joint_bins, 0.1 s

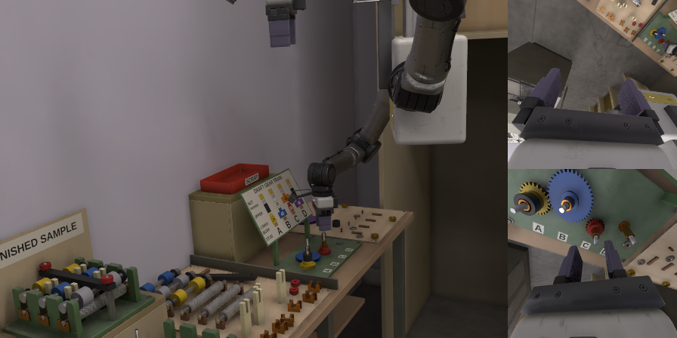R joints 23 39 -67 119 35 -90 54, 306 -151 111, 0 1 -100, 26 -97 0, 38. L joints 12 125 12 104 130 -103 19, 327 461 729, 0 0 -100, 0 -100 0, 94. Torso joints 498. Base. Camera 173 1678 756, 18 -95 -23, -98 -17 -7

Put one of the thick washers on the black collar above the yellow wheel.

122 139 129 131 127 138 125 103 128 128 128 128 128 128 128 255 128 128 128 128
